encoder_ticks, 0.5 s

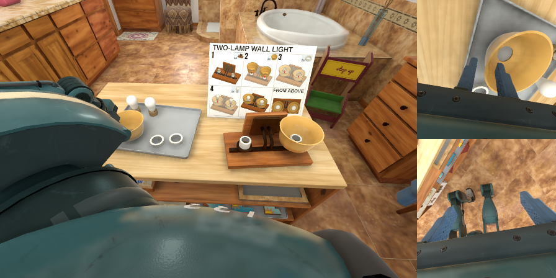R joints 109 52 -85 125 -69 99 -105, 340 -181 284, 0 0 -100, 0 -100 0, 110. L joints 75 123 -100 121 75 -54 128, 218 556 80, 21 14 -97, 80 55 25, 32. Torso joints 352. Base. Head 38 49. Camera 91 48 517, 52 40 -75, 61 -79 0
3291,2638,1077,3465,1265,3176,852,110,2905,3451,906,3429,2904,1428,3502,32,352,0,0,2048,2476,2604

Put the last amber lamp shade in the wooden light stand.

3290,2638,1077,3465,1265,3176,852,110,2902,3432,884,3412,2889,1450,3512,32,352,0,0,2048,2475,2604
